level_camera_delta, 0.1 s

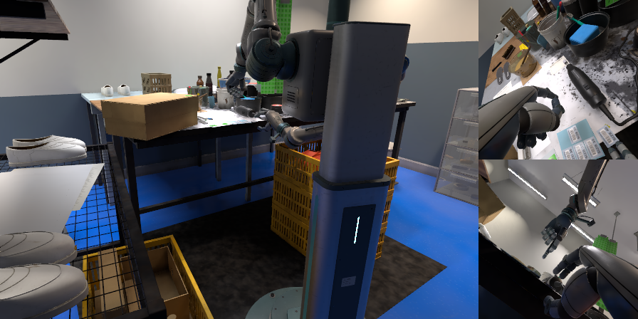R 96 279 1384, -57 34 75, -21 -94 27, 40, tips 16 20 122, 24 75 123, 6 76 123, -9 31 78, -19 32 71. L 4 183 1427, 14 97 -20, 57 -25 -78, 0, tips 33 -78 94, 29 -110 116, 6 -29 74, -8 -26 69, -19 -28 64. Camera 1083, 0 32 95, 100 -1 0

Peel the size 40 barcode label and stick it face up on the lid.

R497500504500500500491t499506500i500496500m500495500r501500499l501501500 L500500500t500499500i500500500m500501500r500500499l501499501
